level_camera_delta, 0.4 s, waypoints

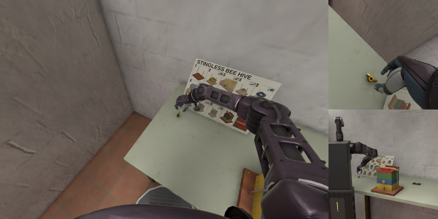R 95 586 444, 0 100 0, -90 0 43, 16, tips 12 20 104, 13 59 106, 5 37 62, -8 34 56, -18 33 50. Base. Camera 643, 0 80 60, 100 0 0

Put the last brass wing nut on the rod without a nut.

R489544494500496499501t501500501i500500500m500500500r500500499l500500500 B500500500
